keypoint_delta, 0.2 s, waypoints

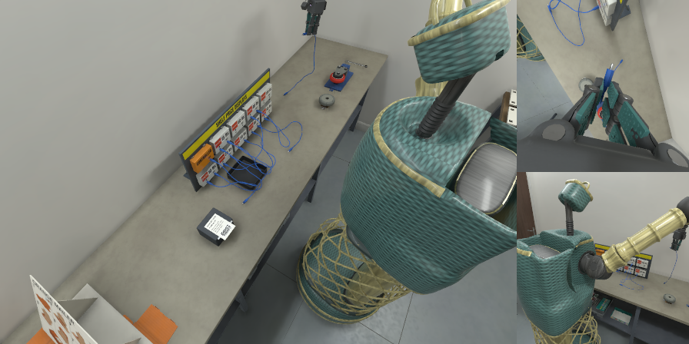R 244 645 1362, -6 100 -1, -29 -1 96, 11. Base. Camera 1912, -3 81 59, 100 4 0

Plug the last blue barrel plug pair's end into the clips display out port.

R513532451494499509506499490 B500500500
